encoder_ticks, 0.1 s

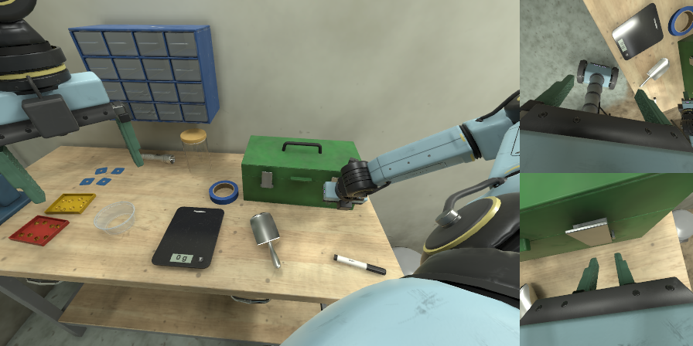R joints 15 98 -59 117 -145 46 -78, 306 -561 978, 34 -35 -87, -72 -69 -1, 30. L joints 112 7 -89 81 111 -97 75, 421 -29 1299, 0 0 -100, 0 -100 0, 110. Torso joints 440. Camera 87 -56 1485, 60 -51 -62, -65 -76 0
2223,3167,1380,3380,403,2576,1155,30,3321,2126,1039,2966,3311,943,2906,110,440

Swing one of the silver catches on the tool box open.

2241,3177,1392,3392,466,2607,1218,35,3321,2127,1039,2967,3311,943,2906,110,440
